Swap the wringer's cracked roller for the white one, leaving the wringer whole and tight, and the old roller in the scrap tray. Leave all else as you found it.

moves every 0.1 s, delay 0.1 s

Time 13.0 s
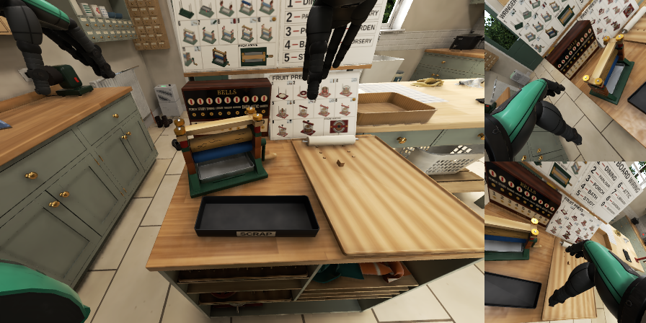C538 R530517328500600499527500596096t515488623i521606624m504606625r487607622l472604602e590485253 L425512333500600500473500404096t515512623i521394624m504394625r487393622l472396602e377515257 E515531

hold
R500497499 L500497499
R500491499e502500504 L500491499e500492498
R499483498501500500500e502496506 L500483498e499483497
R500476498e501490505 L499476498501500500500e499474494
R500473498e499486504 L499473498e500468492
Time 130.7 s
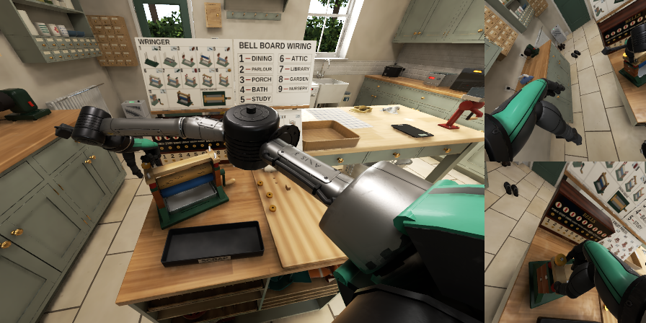C535 R421583357500600500509500600033t515514624i513582625m506543574r490540566l478539560e503532316 L377514277500600500549500413096t515512623i521394624m504394625r487393622l472396602e396496176 E471535

R484500487i502495500
R493500481i502492500
R505500480i501489500
R516500484i500487500
R524499494i498488500
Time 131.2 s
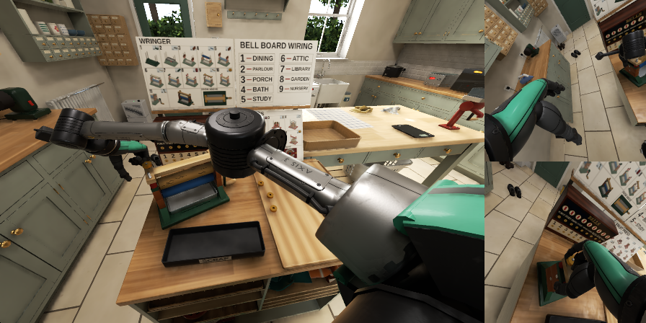C535 R416583351500600501507499600034t515514624i519582625m506543574r490540566l478539560e502532314 L378514277500600500549500413096t515512623i521394624m504394625r487393622l472396602e397496176 E471535

R526499506
R517500515i498501500
R505501518i498503500
R492501514i499505500
R482500508i499506500
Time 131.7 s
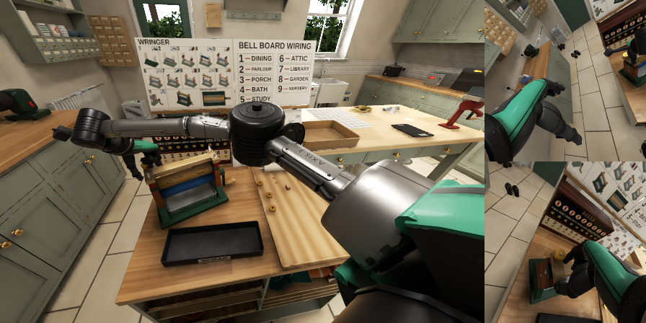C535 R423583355500600500508500600029t515514624i515573625m506543574r490540566l478539560e506532319 L377514277500600500549500413096t515512623i521394624m504394625r487393622l472396602e396496176 E471535

R478499501i500505500
R478500494
R485500487i503495501
R493500482i503491501
R505499481i501489501
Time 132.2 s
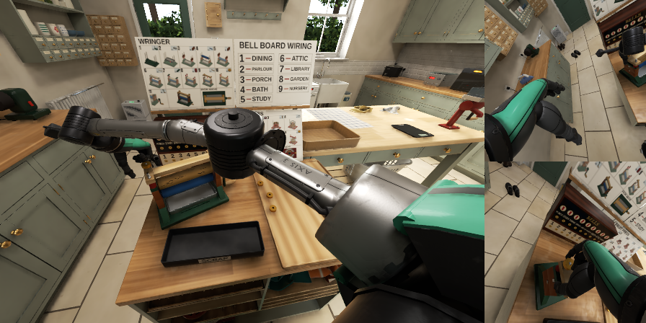C535 R415583355500600500508500600036t515514624i516587625m506543574r490540566l478539560e498532311 L378514277500600500549500413096t515512623i521394624m504394625r487393622l472396602e397495176 E471535

R517499485i499490500
R524498496
R523499507
R515500514i499502499
R504501516i499503499
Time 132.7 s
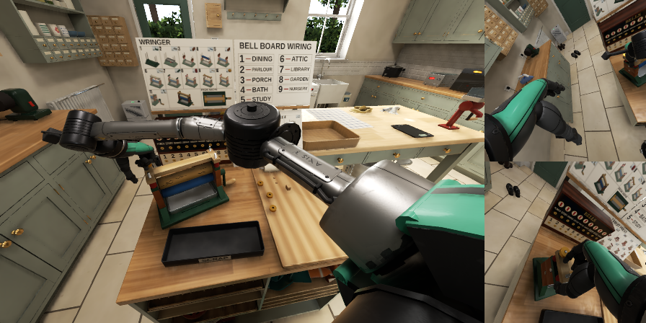C535 R422583351500600501508499600030t515514624i516574626m506543574r490540566l478539560e506531318 L377514277500600500549500413096t515512623i521394624m504394625r487393622l472396602e396496176 E471535

R492500514i499504500
R483500508i500504500
R479500501
R480500494i502497500
R486500487i502493500
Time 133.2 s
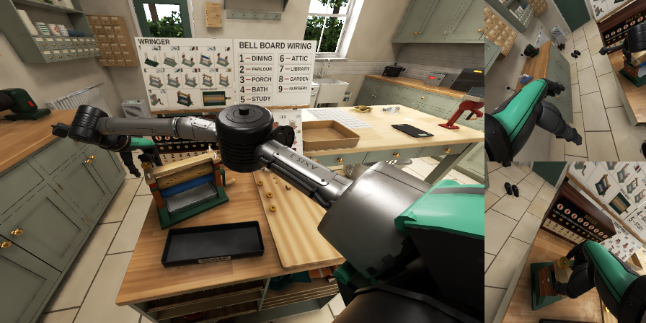C535 R418583357500600500509500600035t515514624i514586625m506543574r490540566l478539560e498532312 L377514277500600500549500413096t515512623i521394624m504394625r487393622l472396602e397495176 E471535

R494499482i501491500
R506499481i500490500
R517499485i499492500
R523499496i498497500e523501518
R523499507i498500500
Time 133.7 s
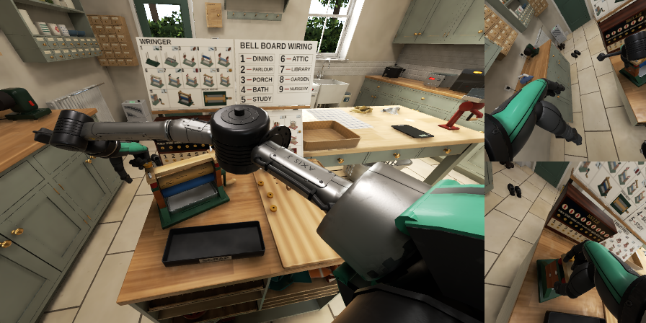C535 R419583350500600501508499600030t515514624i516575625m506543574r490540566l478539560e504532317 L377514277500600500549500413096t515512623i521394624m504394625r487393622l472396602e397496176 E471535

R515500514i499502500
R504501516i500504500
R492500513i500504500
R485500510
R488500514i501501500
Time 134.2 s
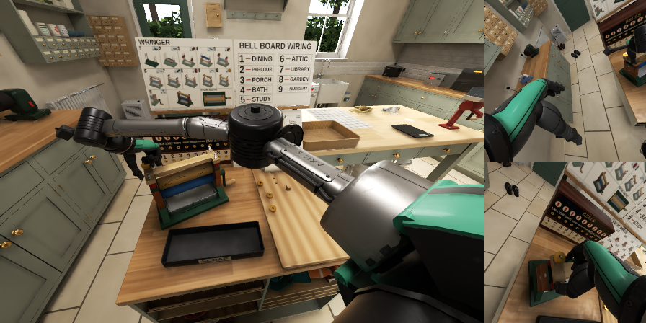C535 R423583356500600500509500600032t515514624i514579625m506543574r490540566l478539560e505532318 L377514277500600500549500413096t515512623i521394624m504394625r487393622l472396602e396496176 E471535

R495501518
R500501514i501498500
R501501506
hold
hold
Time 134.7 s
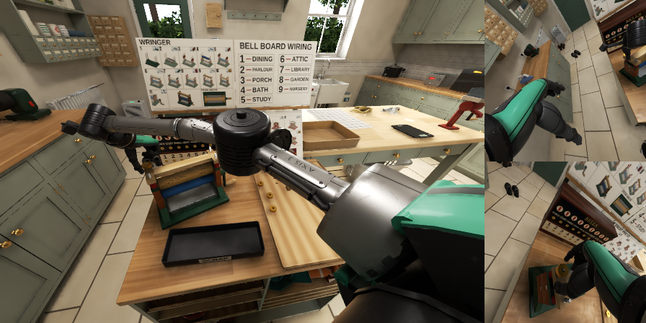C535 R420584363500600500508500600032t515514624i515579625m506543574r490540566l478539560e501533314 L377514277500600500549500413096t515512623i521394624m504394625r487393622l472396602e397496176 E471535

Rt500503500i500498500
Rt500505500i500495500
hold
Rt500504500i500496500
Rt500503500i500496500
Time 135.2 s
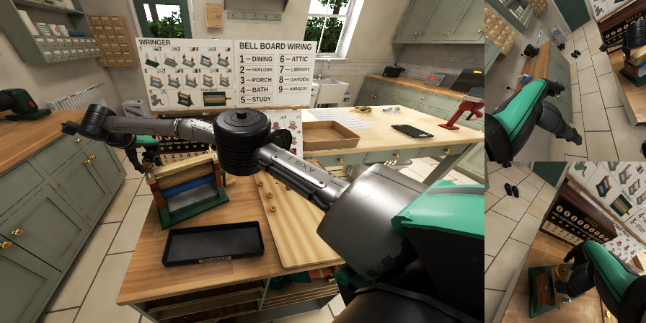C535 R420584363500600500508500600027t515518624i515576625m506543574r490540566l478539560e501533314 L377514277500600500549500413096t515512623i521394624m504394625r487393622l472396602e397496176 E471535

Rt500503500i500496500
Rt500503500i500496500
Rt500503500i500496500
Rt500503500i500496500
Rt499503500i499496500
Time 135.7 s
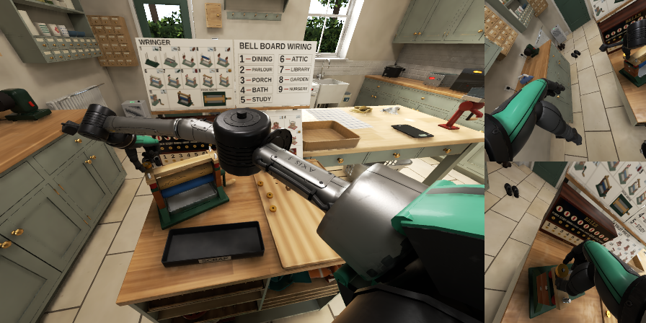C535 R420584363500600500508500600019t516523624i515570625m506543574r490540566l478539560e501533314 L377514277500600500549500413096t515512623i521394624m504394625r487393622l472396602e397496176 E471535

Rt499503500i499496500
Rt500503500i500496500
Rt500504500i500495500
Rt501500500i500499500
Rt500505499i501494498m500500499r500500499l501500499
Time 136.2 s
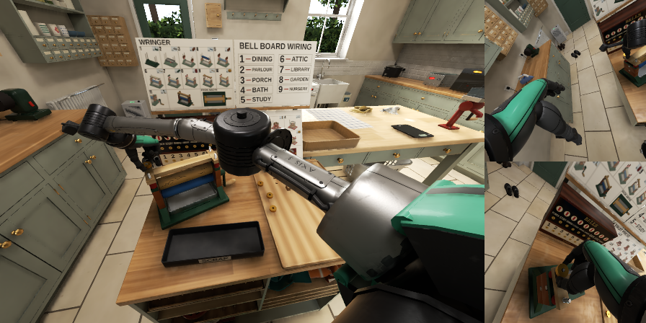C535 R420584363500600500508500600014t515525624i515566626m506543574r490540566l478539560e501533314 L377514277500600500549500413096t515512623i521394624m504394625r487393622l472396602e397496176 E471535

Rt501511497i502489496m500500497r500500497l501500497
Rt501514497i502487496
Rm500500497r500500497
Rt501514497i502487497m500500497r500500497l500500498
Rm500500497l500500498
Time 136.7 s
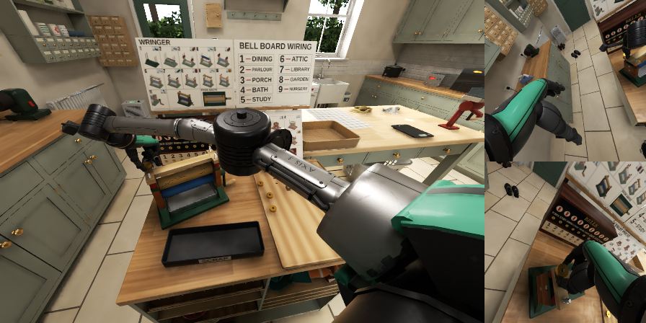C535 R420584363500600500508500600012t515527624i515564625m507544570r490540562l479539556e501533314 L377514277500600500549500413096t515512623i521394624m504394625r487393622l472396602e397496176 E471535

Rm500500497r500500497l501501498
R500499500500499500500m500500497r500500497l501501498
R500498500500492500500
R500497500500486500500m500500497r500501497l500500498
R500496500500484500500
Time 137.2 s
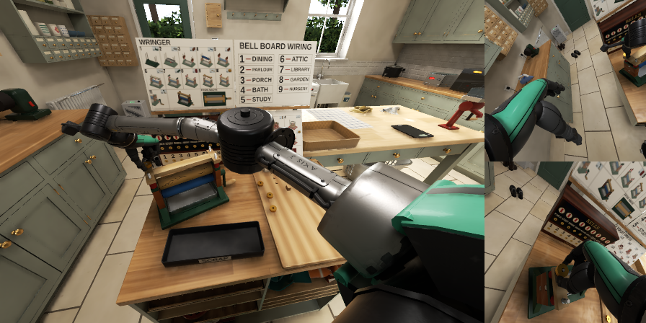C535 R420583363500600500498500600012t515527624i516564625m507544566r490540558l479540553e504533317 L377514277500600500549500413096t515512623i521394624m504394625r487393622l472396602e397496176 E471535

R500495499500485500500
R500496499500491500500m500501498r499501499l500501499
hold
R500499500
Rr500502499l500501499
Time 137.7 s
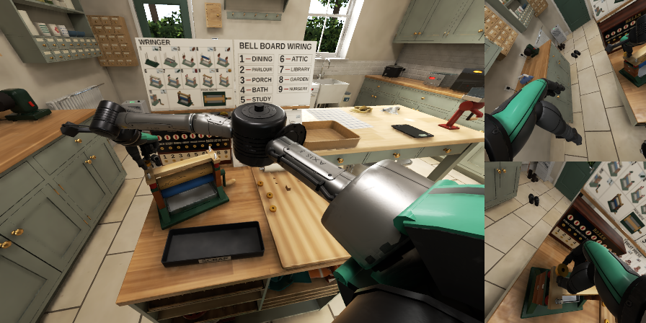C535 R420582363500600500484500599013t515527624i515565626m507545563r490541557l478541552e508532319 L377514277500600500549500413096t515512623i521394624m504394625r487393622l472396602e397496176 E471535

R500497500
R501487500
R502477500
R506478503
R511486506
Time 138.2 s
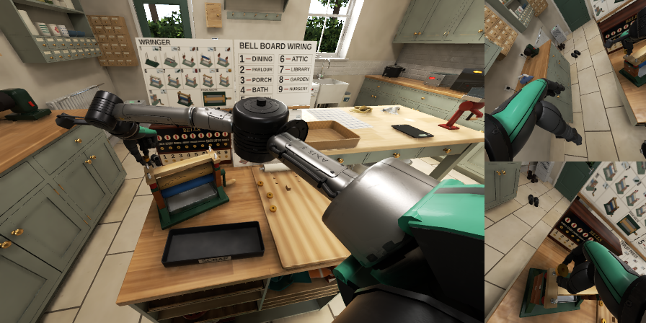C535 R421575363500600501484499599013t515527624i515565626m507545563r490543556l478542551e509529320 L377514277500600500549500413096t515512623i521394624m504394625r487393622l472396602e397496176 E471535

R520493512
R528498517500501500500
R538500522500502500500
R545499526500502500500
R549499528500503500500t503513497
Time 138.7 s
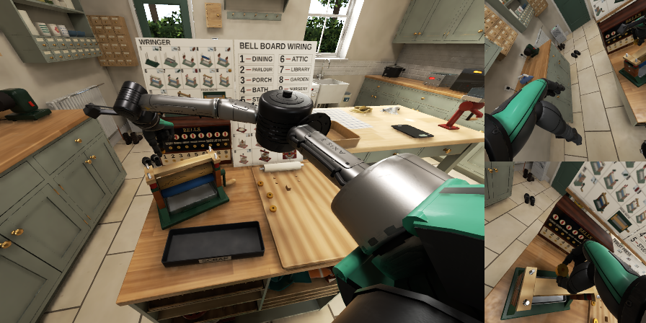C535 R437574373500600501487499599013t515527624i516565626m507545563r490543556l478542551e524528327 L377514277500600500549500413096t515512623i521394624m504394625r487393622l472396602e397496176 E471535

R549499528
R548499528499502500500
R548499528499502500500
R548499528500503500500
R549500527500503499500
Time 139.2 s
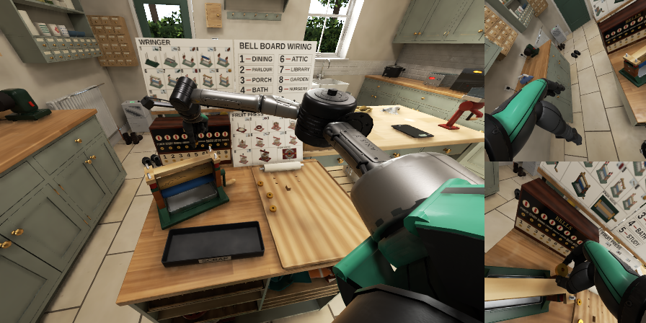C535 R460574386500600500490500600013t517527624i516564626m507545563r490543556l478542551e541528331 L377514277500600500549500413096t515512623i521394624m504394625r487393622l472396602e397496176 E471535

R550503524500502499500t500513497
R551507519500502500500
R552512512500503500500
R552517505500503500500
R550523497500503500500
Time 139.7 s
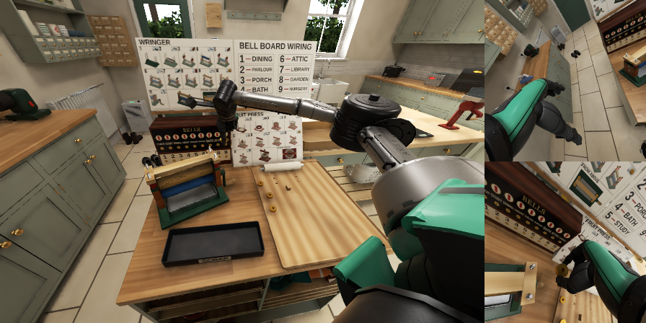C535 R489579396500600501496499600013t516527624i516564625m507545563r490543556l478542551e566531329 L377514277500600500549500413096t515512623i521394624m504394625r487393622l472396602e397496176 E471535

R548526492
R547528488500502500500
R546529487499503500500
R546528487499503500500
R546528487500502499500
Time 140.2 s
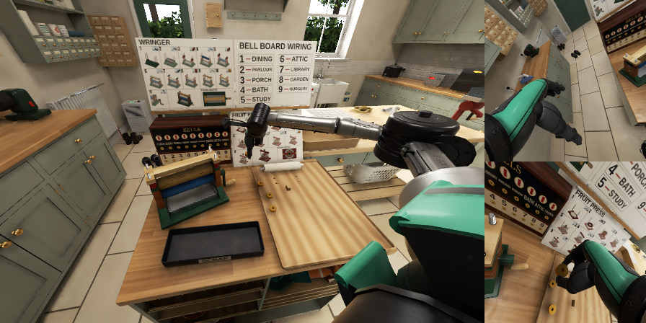C535 R512592391500600500500500600013t516527624i516564625m507545563r490543556l478542551e583535322 L377514277500600500549500413096t515512623i521394624m504394625r487393622l472396602e396496176 E471535

R546529487500502500500
R546528487499502500500
R546528487499503500500
R546529487
R546529488500502500500
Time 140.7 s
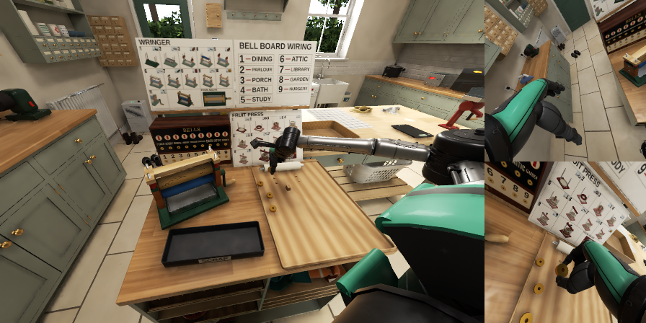C535 R536607384500600500504500600013t516527624i516564625m507545563r490543556l478542551e600538310 L377514277500600500549500413096t515512623i521394624m504394625r487393622l472396602e396496176 E471535

R546528488500503500500
R545527487500503500500
R542527488500502500500
R536528490500502500500
R528529493
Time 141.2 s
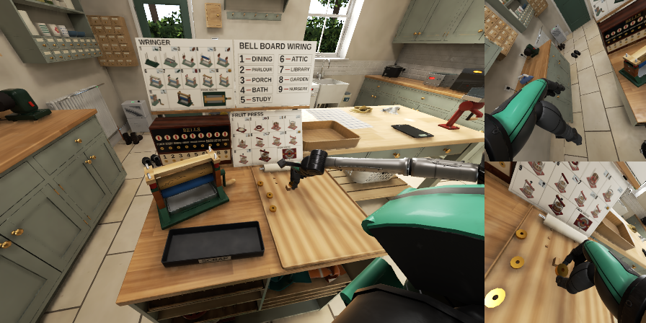C535 R560622378500600500508500600013t516527624i516564625m507545563r490543556l478542551e610538297 L377514277500600500549500413096t515512623i521394624m504394625r487393622l472396602e396496176 E471535

R516532496
R507531498
R501520499
R500507500
hold
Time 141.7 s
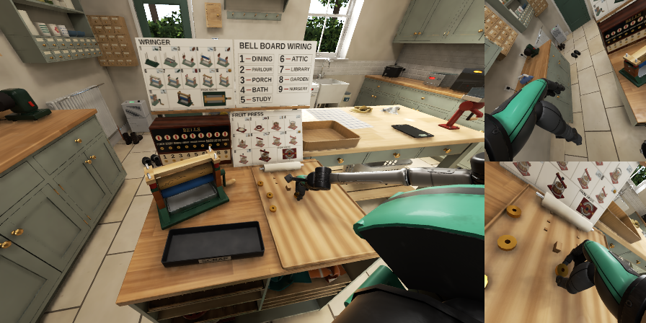C535 R566636376500600500509500600013t516527624i516564625m507545563r490543556l478542551e610539297 L377514277500600500549500413096t515512623i521394624m504394625r487393622l472396602e397496176 E471535

hold
hold
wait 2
R499499500
R499499500
hold
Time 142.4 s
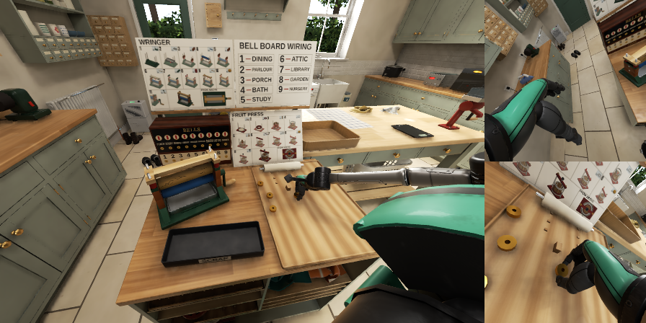C535 R566635376500600500509500600013t516527624i516564625m507545563r490543556l478542551e610539298 L377514277500600500549500413096t515512623i521394624m504394625r487393622l472396602e397496176 E471535

hold
R500500500
R500502500
R500505500
R500506499
R501505499
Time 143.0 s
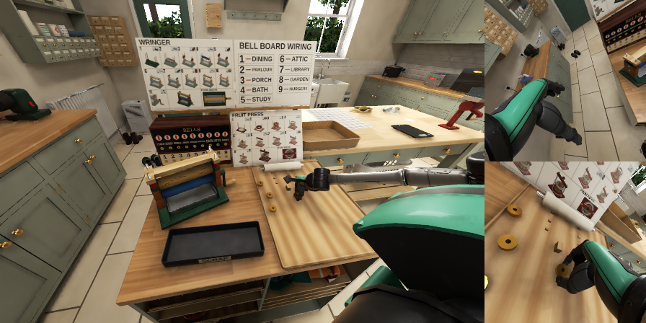C535 R565637376500600501509499600013t516527624i515564625m507545563r490543556l478542551e609540298 L377514277500600500549500413096t515512623i521394624m504394625r487393622l472396602e397496176 E471535

R500500500
hold
hold
R501500500
hold
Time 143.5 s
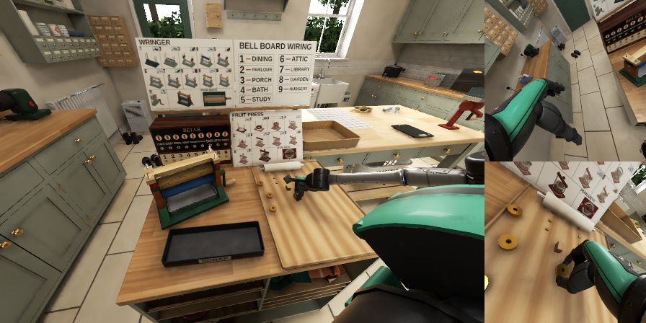C535 R565637376500600500509500600013t516527624i516564625m507545563r490543556l478542551e609540298 L377514277500600500549500413096t515512623i521394624m504394625r487393622l472396602e397496176 E471535

hold
Rt500509497i501491497
Rt500503499i500497499
Rt500499500i500501500
Rt500499500i500502500
R500499499t500498500i500502500
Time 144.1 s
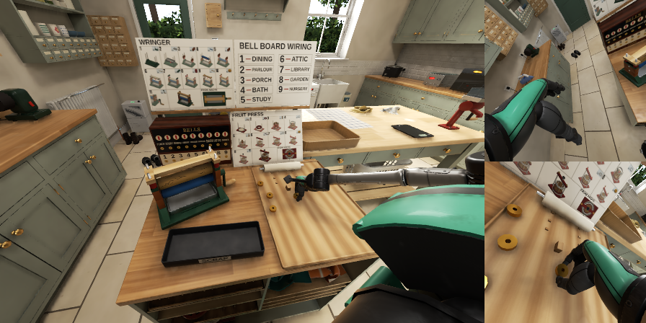C535 R566637376500600500509500600015t516525624i515566625m507545563r490543556l478542551e609540298 L377514277500600500549500413096t515512623i521394624m504394625r487393622l472396602e397496176 E471535

Rt500498500i500502500
Rt500494500i500506500m500499502r500499502l500499501
Rt500490500i500511500m500499506r500498504l500498504
R500500500t500486500i500515500r500497505l501498506
Rt500490500m500500506r500499506l500499504
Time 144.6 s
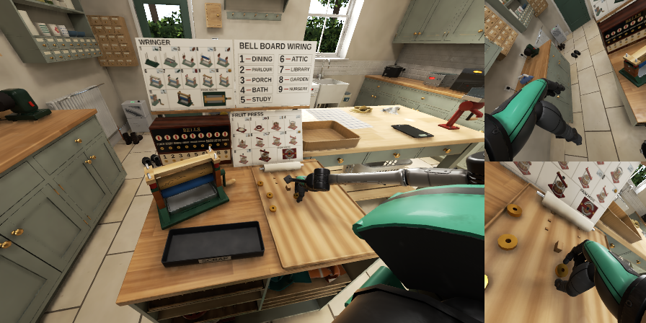C535 R566637376500600500509500600026t516518624i515575626m507543567r490541559l478541553e609539298 L377514277500600500549500413096t515512623i521394624m504394625r487393622l472396602e397496176 E471535

Rm499500506l500500502
Rr500500504l500500502
Rr500500502
Rm500500501r500500502
Rl501500501
Rr500500501
R500496500l500500501
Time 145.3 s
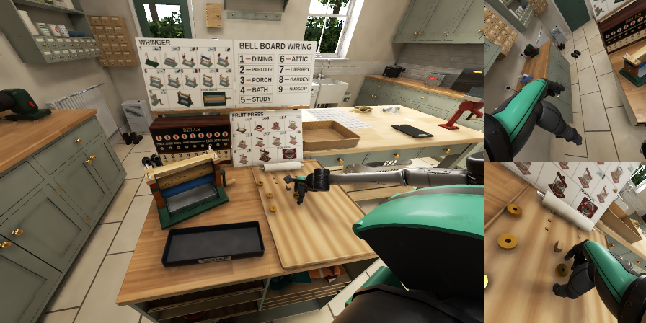C535 R566637376500600500509500600039t516510624i515583625m506543574r490541565l479540558e609539298 L377514277500600500549500413096t515512623i521394624m504394625r487393622l472396602e397496176 E471535

R500484500l500499501
R498472501
R490467502500499500500
R481468504500497500500
R471471506500495500500
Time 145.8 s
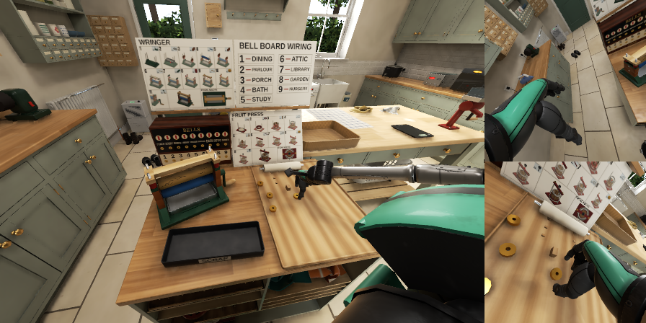C535 R563625377500600501508499600039t516510624i515583625m506543574r490540566l478539559e611537295 L377514277500600500549500413096t515512623i521394624m504394625r487393622l472396602e396496176 E471535

R463474508500494500500
R458474509500494500500
R456473510500494500500
R455472509500493500500
R455472509500493500500
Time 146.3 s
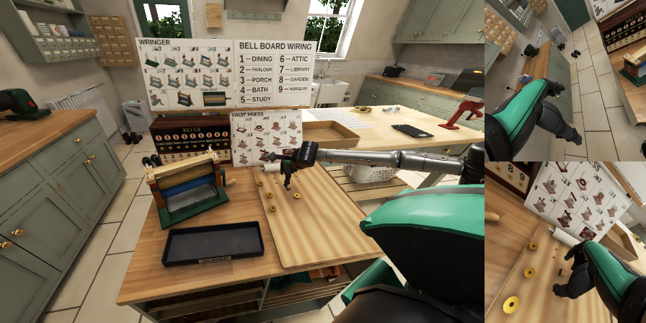C535 R545613381500600501498499600039t516510624i515583625m506543574r490540566l478539559e607538302 L377514277500600500549500413096t515512623i521394624m504394625r487393622l472396602e397496176 E471535

R455472509500493500500
R455473510500493500500
R455473510500493500500e476496523
R455472509500493500500
R456472509500493500500
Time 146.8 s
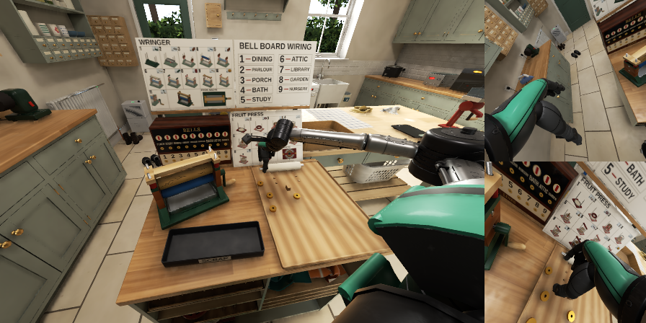C535 R521598386500600500486500599039t516510624i515583625m506543574r490540566l478539559e595539314 L377514277500600500549500413096t515512623i521394624m504394625r487393622l472396602e397496176 E471535

R456473509500493500500
R455472509500493500500
R454474506500493500500
R453477502501492500500
R451481496501492500500
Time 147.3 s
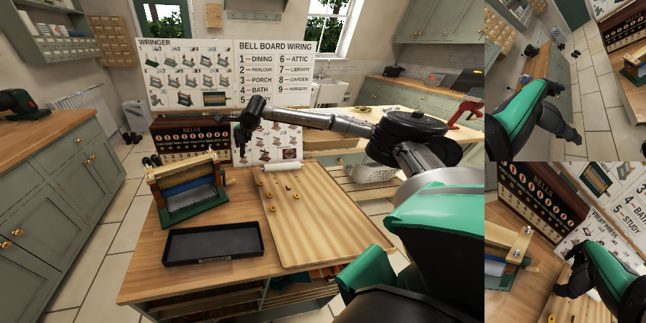C535 R497584390500600500473500596039t516510624i515583625m506543574r490540566l478539559e579536325 L377514277500600500549500413096t515512623i521394624m504394625r487393622l472396602e397496176 E471535

R451485489500493500500
R451490483500494500500
R452495478501493501500
R454498475501493501500e472496505
R456500474500494500500
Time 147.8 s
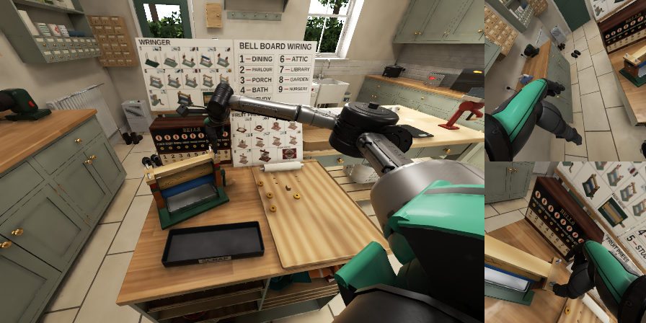C535 R469577383500600500459500591039t516510624i515583625m506543574r490540566l478539559e558533331 L377514277500600500549500413096t515512623i521394624m504394625r487393622l472396602e397496176 E471535

R459500476500494500500
R466500480500495500500
R474500485500496500500
R483503490500497501500
R490505494
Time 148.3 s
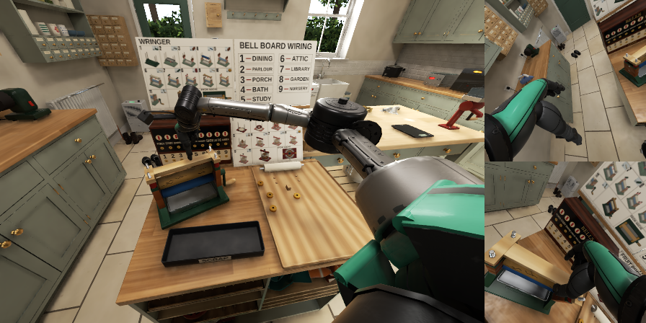C535 R451577372501600500451500587039t516510624i515583625m506543574r490540566l478539559e546533331 L377514277500600500549500413096t515512623i521394624m504394625r487393622l472396602e397495176 E471535

R496504497
hold
hold
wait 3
R501500500
hold
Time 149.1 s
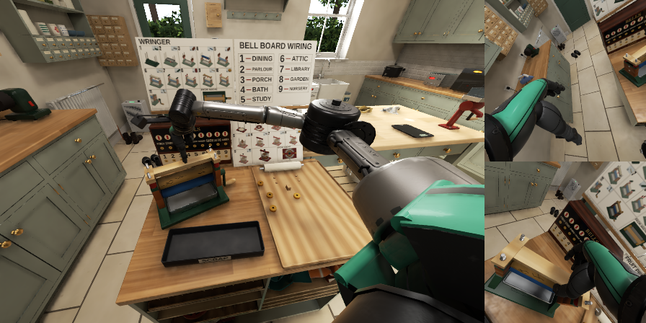C535 R449579371500600500450500587039t516510624i515583625m506543574r490540566l478539559e545533331 L377514277500600500549500413096t515512623i521394624m504394625r487393622l472396602e397496176 E471535

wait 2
Rt499500500i500502500m500500501
Rt499494501i502508501m500502514
Rt499486500i505516500m499517537
Rt500481499i506518499m499541547
Rt500484498i507514498m500553536
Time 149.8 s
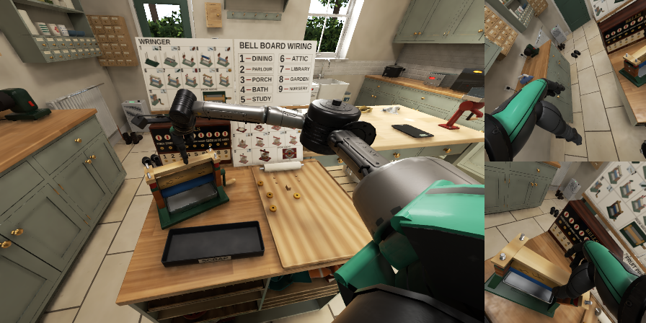C535 R449579371500600500450500587066t515497625i519598626m505557610r490540566l478539559e546533331 L377514277500600500549500413096t515512623i521394624m504394625r487393622l472396602e397496176 E471535

Rm502544515
Rm501528502
hold
Ri500499501m500501500
R500507499t500505501i500491501m500490500
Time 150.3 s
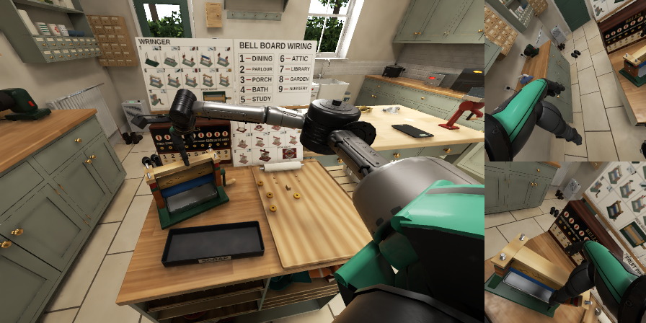C535 R449579371500600500450500587096t515488623i524605624m506605625r490540566l478539559e545533331 L377514277500600500549500413096t515512623i521394624m504394625r487393622l472396602e397496176 E471535

R498518499499499499500t500511501i500486501m500488500
R498524500t500513501i500488500m500488500
R498521500t500513500i500490499m500488500
R499514500t500512500i500496500m500494500
Rt500506500i500494500m500495500
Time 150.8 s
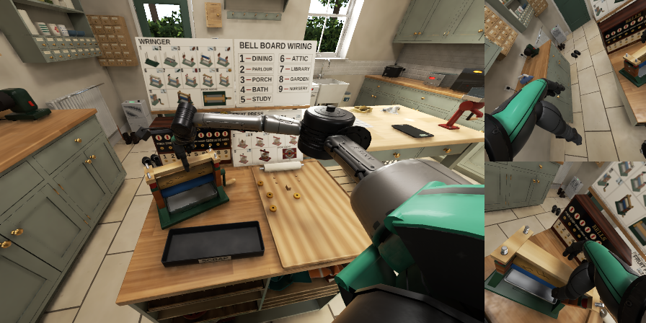C535 R448588371501600499449501586067t515505624i524588625m506587625r490540566l478539559e544537331 L377514277500600500549500413096t515512623i521394624m504394625r487393622l472396602e397496176 E471535

Rt500502500i500499500m501500500
Rt500504500i500496500m500497500
Rt500502500
Rt500505500i500495500m500495500
Rt500505500i500495500m500495500
Ri500495500m500495500
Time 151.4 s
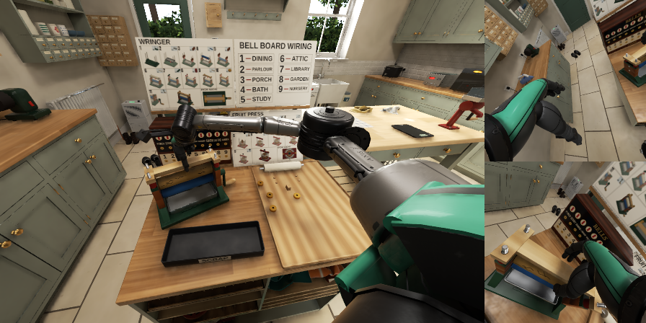C535 R448588371501600499449501586056t515511624i524582625m506582625r490540566l478539559e544537331 L377514277500600500549500413096t515512623i521394624m504394625r487393622l472396602e397496176 E471535

Rt500504500i500495500m500495500
Rt500504500i500495500m500495500
Rt500504500i500495500m500495500
Rt500504500i500495500m500495500
Rt500504500i500495500m500495500
